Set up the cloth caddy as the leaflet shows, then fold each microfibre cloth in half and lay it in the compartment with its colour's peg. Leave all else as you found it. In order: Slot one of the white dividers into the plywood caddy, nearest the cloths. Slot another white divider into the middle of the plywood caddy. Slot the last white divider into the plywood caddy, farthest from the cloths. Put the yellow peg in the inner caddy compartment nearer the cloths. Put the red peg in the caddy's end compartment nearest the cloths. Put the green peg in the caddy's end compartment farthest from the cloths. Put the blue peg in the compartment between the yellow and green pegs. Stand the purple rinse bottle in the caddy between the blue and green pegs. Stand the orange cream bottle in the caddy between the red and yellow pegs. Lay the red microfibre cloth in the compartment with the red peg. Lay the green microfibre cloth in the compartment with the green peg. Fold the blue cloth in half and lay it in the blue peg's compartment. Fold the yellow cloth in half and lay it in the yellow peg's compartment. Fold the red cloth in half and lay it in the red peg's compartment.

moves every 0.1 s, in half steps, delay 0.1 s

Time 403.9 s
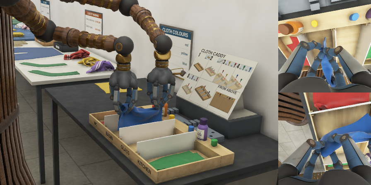C516 R488633641500600499591499458000t500497674i527500679m500516679r475500679e394556686 L529633663500600500591500458000t500506676i528500679m500489677r480500679e486528750

R515510466 L515510466496500496500
R513508467496500498500 L515506468496500496500
R513508467496502496500 L515506466496500496500
R515508468496502496500 L515508466494500497500
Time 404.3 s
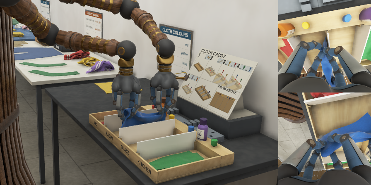C516 R492637634502600496591497458000t500497674i527500679m500516679r475500679e397560684 L534637655502600497590497457000t500506676i528500679m500489677r480500679e488531745

R515510468494500497500 L515510468493502495500e504512480
R515512470494500497500 L515512468493502495500e504510480
R513514471493502495500 L515514468494502497500
R511516471493502495500 L513514469494502497500
